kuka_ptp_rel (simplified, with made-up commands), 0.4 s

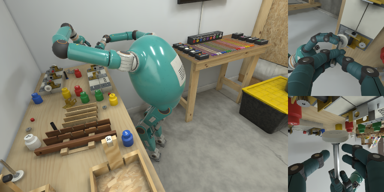R joints 93 66 -59 102 -41 40 35, 518 8 1024, 1 93 -35, -100 1 0, 22, tips 0 -20 146, 12 19 147, -12 19 147. L joints 127 67 -79 94 -50 69 114, 516 46 1083, 1 -57 -82, 49 71 -50, 0, tips 0 8 145, 12 0 143, -12 -11 148. Torso joints 402. Base. Camera -387 948 1443, 36 -73 -57, -92 -40 -7

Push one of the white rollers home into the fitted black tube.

R: PTP_REL {A1 2.16, A2 0.26, A3 -1.48, A4 -0.12, A5 -1.22, A6 0.88, A7 2.19}
R: GRIP(10.4)
R: SET_thumb({thumb_x 0.0, thumb_y 7.0, thumb_z 0.7})
R: SET_index({index_x 0.0, index_y -7.1, index_z -0.5})
R: SET_middle({middle_x 0.0, middle_y -7.2, middle_z 0.3})
